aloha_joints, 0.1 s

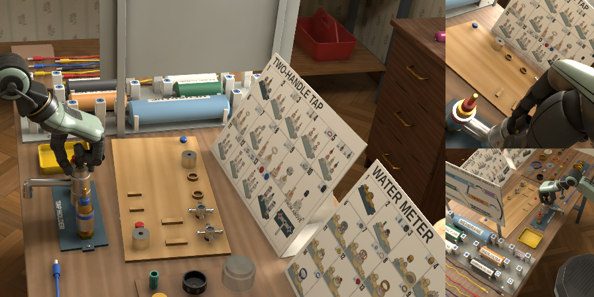R joints -18 -12 128 -1 -79 2, 458 140 130, 0 0 -100, 96 28 0, 14, tips 19 31 148, 23 75 153, 8 52 87, -13 49 77. Torso joints 757. Base. Camera 620 -978 929, 10 83 -55, 99 -6 9
[-0.320, -0.204, 2.226, -0.025, -1.372, 0.036, 0.12, 0.019, 0.031, 0.148, 0.023, 0.075, 0.153, 0.008, 0.052, 0.087, -0.013, 0.049, 0.077, 0.757, 0.000, 0.000, 0.000]

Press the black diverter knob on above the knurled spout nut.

[-0.379, -0.205, 2.229, -0.132, -1.397, 0.197, 0.00, 0.022, 0.062, 0.139, 0.027, 0.039, 0.138, 0.008, 0.052, 0.083, -0.014, 0.049, 0.074, 0.757, 0.000, 0.000, 0.000]
